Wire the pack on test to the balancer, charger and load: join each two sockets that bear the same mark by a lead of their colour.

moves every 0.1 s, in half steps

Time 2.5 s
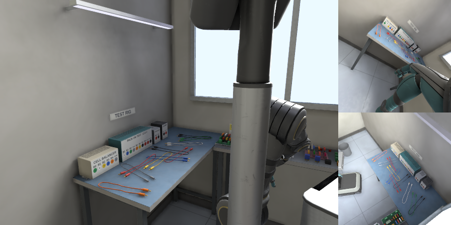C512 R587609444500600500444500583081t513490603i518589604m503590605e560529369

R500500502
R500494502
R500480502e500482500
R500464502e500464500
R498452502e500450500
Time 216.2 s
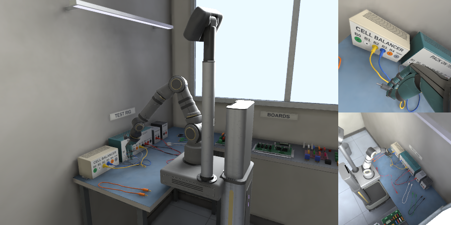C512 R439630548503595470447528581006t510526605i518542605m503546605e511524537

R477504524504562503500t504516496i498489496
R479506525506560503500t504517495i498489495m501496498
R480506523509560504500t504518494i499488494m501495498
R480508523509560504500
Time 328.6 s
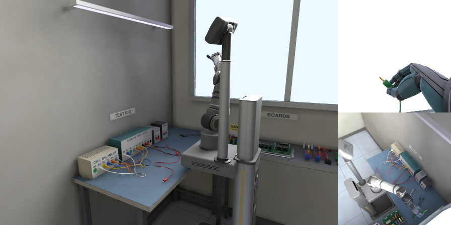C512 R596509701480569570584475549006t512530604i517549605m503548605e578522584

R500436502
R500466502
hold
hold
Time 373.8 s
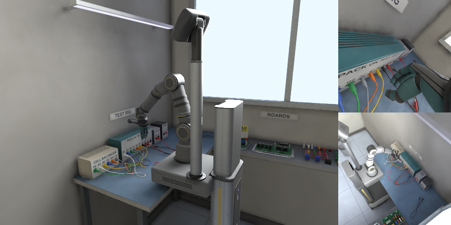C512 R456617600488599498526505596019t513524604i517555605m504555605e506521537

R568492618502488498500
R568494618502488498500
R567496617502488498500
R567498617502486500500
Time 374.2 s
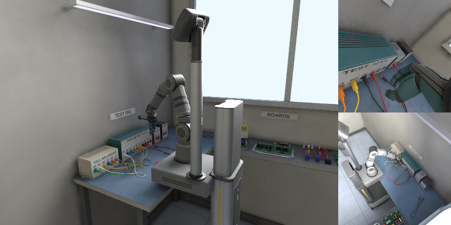C512 R466616618489599498519504598019t513524604i517555605m504555605e507522542

R565504613502486500500e508516558
R560508606502486500500
R548514584502490500500
R534516559502492500500
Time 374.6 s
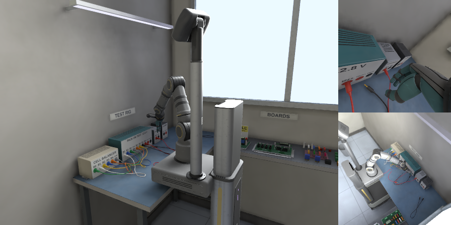C512 R478618638489599498511503599019t513524604i517555605m504555605e508525553

R520518534502494500500
R509514518
R503510507
hold
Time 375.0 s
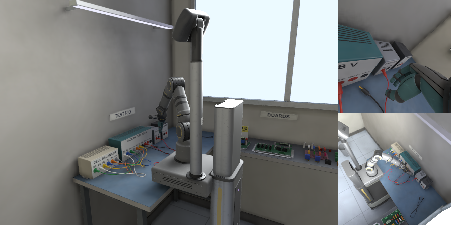C512 R480620641489599498509503600019t513524604i517555605m504555605e509527557

R500502500
hold
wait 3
R498500498
hold
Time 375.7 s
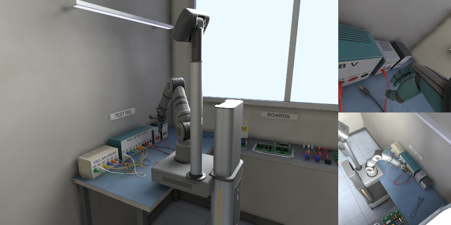C512 R480620641489599498509503600019t513524604i517555605m504555605e508527557

hold
hold
R496516501
R489536502500498500500
R484558501
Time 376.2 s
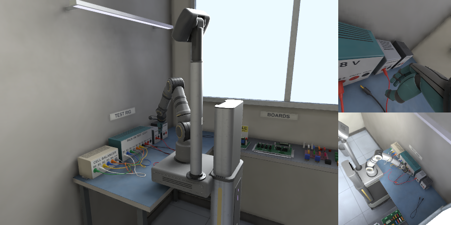C512 R479623641489599498509503600019t513524604i517555605m504555605e507528558

R479570502
R480578500
R479580502500498500500
R479576502
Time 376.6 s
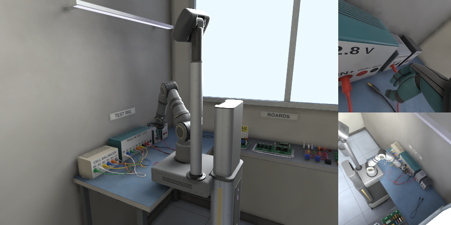C512 R476636641489599498508503600019t513524604i517555605m504555605e497534562

R481572503
R488560500
R492548501
R498536500
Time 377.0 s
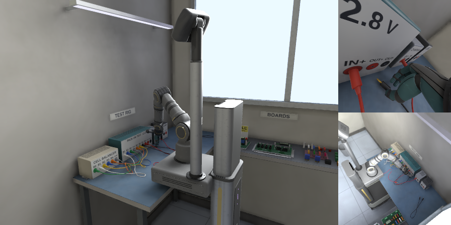C512 R473647641489599498507503600019t513524604i517555605m504555605e488542564

R500528502
R500518500500500498500
hold
hold
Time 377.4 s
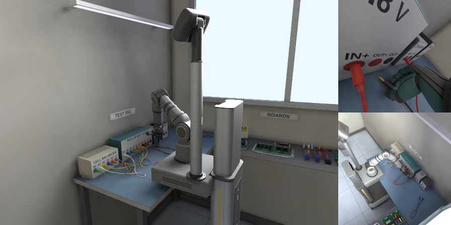C512 R473650641490599499507502600018t513524604i517555605m504554604e485545564

Rm500501502
hold
Rt500502501i500498501m500500502
Rt500504500i500496500m500497501
Ri500495500
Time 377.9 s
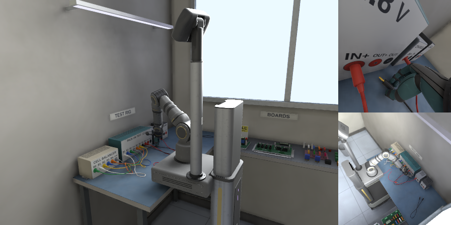C512 R473650641490599499507502600016t513525605i517554606m504553605e485545564

Rt500505500i500493500m500496501
Rt500504500
Rt500499500i500500499
Ri500500499m500495500
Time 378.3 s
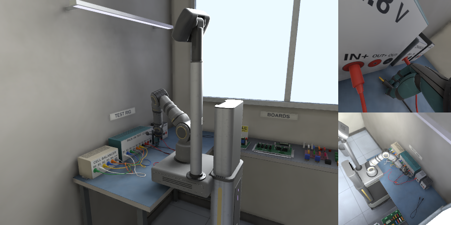C512 R473650642490599499507502600011t513527605i518550606m504552605e485545564

hold
hold
Rm500496501
hold
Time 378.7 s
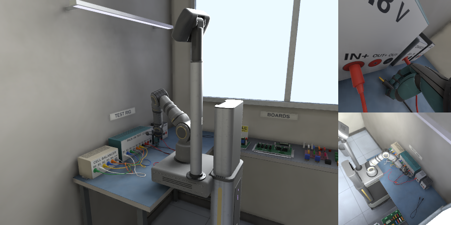C512 R473650642490599499507502600011t513526605i518551605m504549605e485545564

Rm500496501
Rm500495500
Rt500501500m500499500
Rt500509498i500495499m500498499
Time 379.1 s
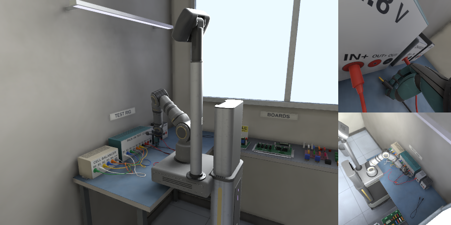C512 R473650642490599499507502600011t513526605i517550605m504547605e485545564

Rt501517495i500490497m500496498
R501506496t502521492i499487495m500493497
R501488496
R504464501498502502500i499487494m500492497
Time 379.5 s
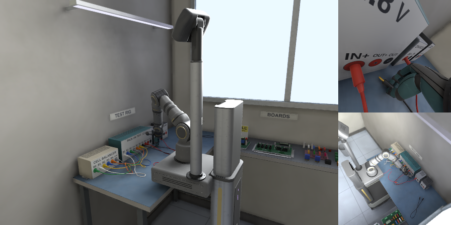C512 R473650641490599498507502600006t513529604i517549605m504547605e485544564

R513428508500508502500
R529404519500518502500t501512496i500491497m500495498
R547404535499528504500
R561422547497536504500e571472511
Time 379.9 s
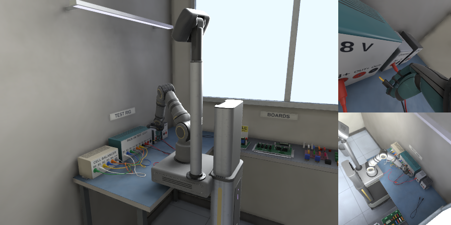C512 R477636644488599499516502599007t513529604i517549605m503547605e496535563

R567456559497540506500
R564486562497544504500
R552518564499542504500
R536540563501540504500
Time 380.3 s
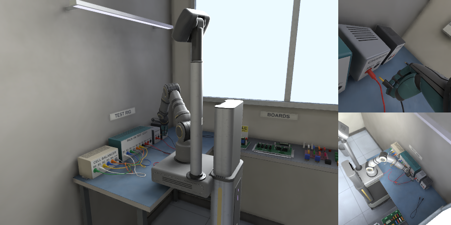C512 R488631655486599501540505591007t513529604i517549605m503547605e502537568

R517548552501530504500
R502544537502520502500t501514495i500490496
R492530521502510500500t501513495i500491496
R490520510500506500500
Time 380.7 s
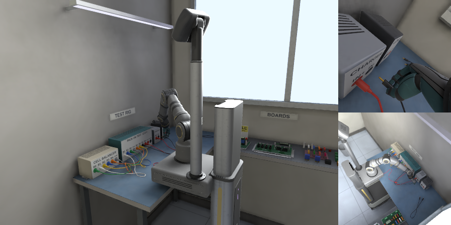C512 R490639662484599504553505584007t513528604i518548605m503547605e499546575

hold
R496504501
hold
hold
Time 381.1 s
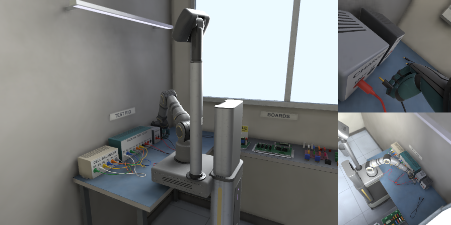C512 R489640663484599504554506584007t513528604i518548605m503547605e498547575

R493500505500498498500
R488500510498496498500
R481500513499494496500
R481500515499496496500
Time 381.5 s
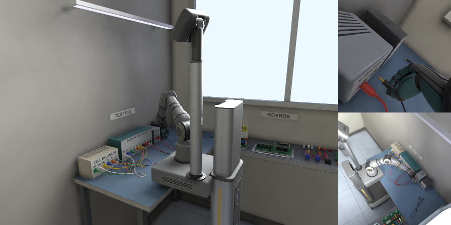C512 R487641664486599503553505585007t513528604i518548605m503547605e498548576

R479498513
R482500511498498498500
R484500509
R486500508
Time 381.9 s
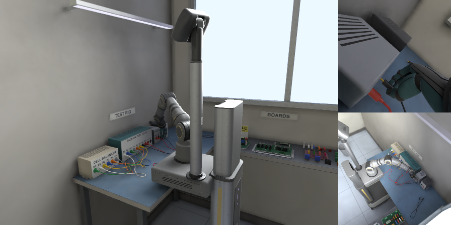C512 R484641666487599502552505585007t513528604i518548605m503547605e497551578

R488498508
R489498506
hold
R493498503t502516495i499490497
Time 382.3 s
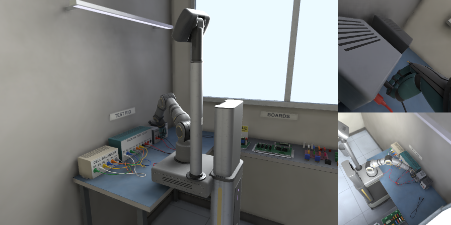C512 R483640667487599502552505585007t512528604i518548605m503547605e497552578

Rt502518494i499489496m501494498
Rt503520493i499488495m501494497
hold
hold
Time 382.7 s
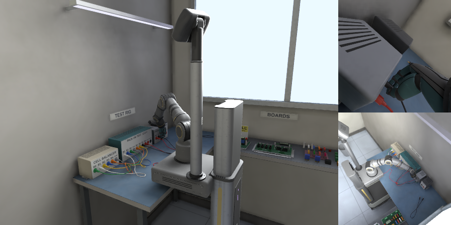C512 R482640667487599502552505585006t512529604i517548605m504547605e497552578

R494500501t503525489i499484493m500492496
R489498504t503526488i499483492m500491496
R487498506
R484498507t504526488
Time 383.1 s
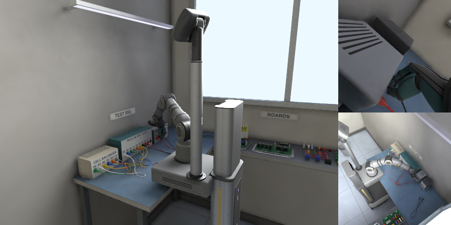C512 R482640668487599502552505585006t512530604i517548605m503547605e496553578

R482498507
R479498506
R479498506
R477498506
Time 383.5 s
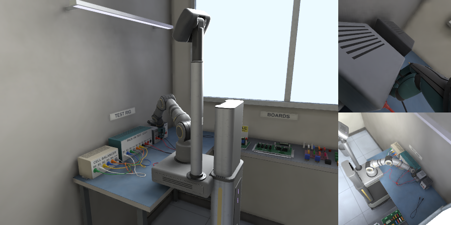C512 R480640668488599502552505585006t511530604i517548605m503547605e496554579

R479500504
R481500503
hold
R485502503502498502500
R491502503
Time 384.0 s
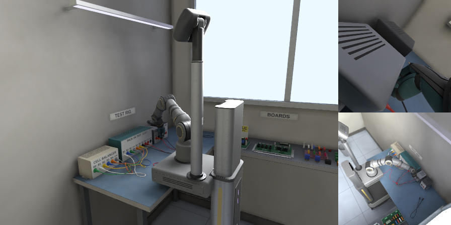C512 R480640668488599502552505585006t511530604i517548605m503547605e495555579

R496502501t506525488m501490495
R500502500
R502500498
R502500498
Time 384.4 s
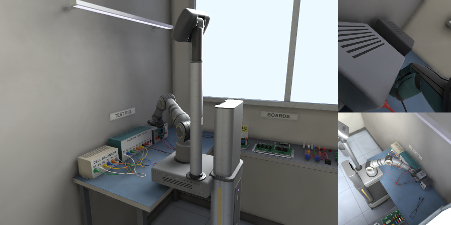C512 R481640668487599502552505585005t513530604i518548605m503546605e496554579

Rt503527487i499482492m501490495
Rt503524490i499484494m501491496
Rt502520492i499487495m500493497
Rm500492497
hold
Ri500486494
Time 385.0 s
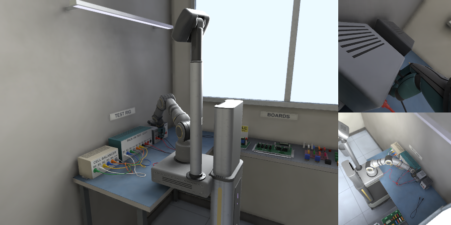C512 R481640668487599502552505586006t513529604i518548605m503546606e496553579

Rt502520492
R500500500t501514496i500492497m500497498
R498498500t500502499i499501499m500505499
R500496498t500495500i500507500m500509500
R505492497t500494500i499507500m500509500
R513480494t500494500i500506500
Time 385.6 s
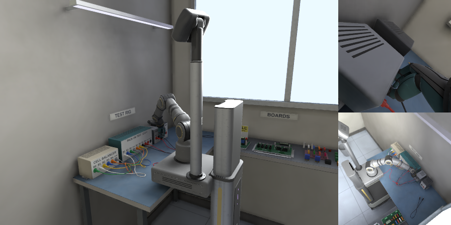C512 R481640668487599502552505585015t513525604i518553605m503553605e496553578

R520470489t500497500i500503500
R539466476498500500500i500501500
R555470465496500499500
R559476464i500499500
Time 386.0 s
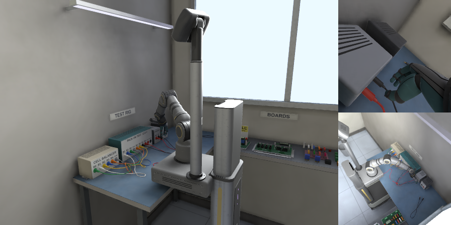C512 R485635665487599502552505586021t513522604i518556605m503556605e499546575

R548482472496498499500t500501500
R527492484
hold
hold
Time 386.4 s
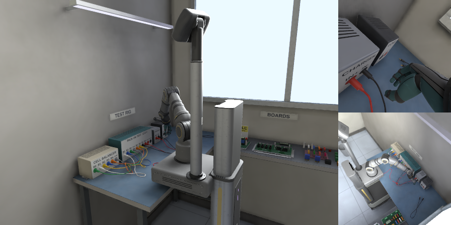C512 R493633661487599500551507586020t513523604i518555605m503556605e502541573

hold
B499499500
B497493500
R500498500 B492482500
